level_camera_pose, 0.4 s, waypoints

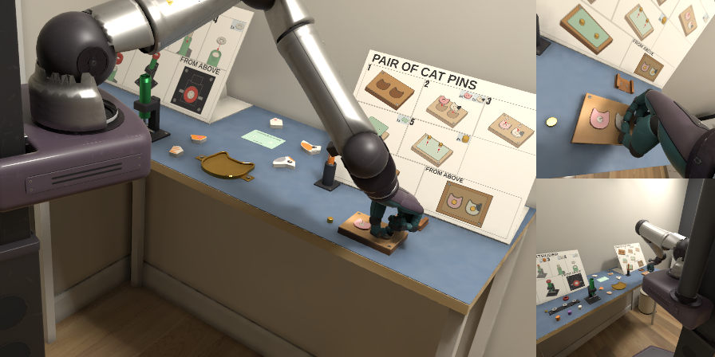R 302 661 1061, 2 100 2, 82 -3 57, 0, tips 17 36 106, 19 53 107, 6 44 73, -9 40 64, -21 39 58. Base. Camera 675, 5 47 88, 99 -11 0
R575665515502600502582497557000t500500500i500500500m500500500r500500500l500500500 B500500500

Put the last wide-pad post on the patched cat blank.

R575665515502600502582497557010t501491500i499508500m500500501l500500501
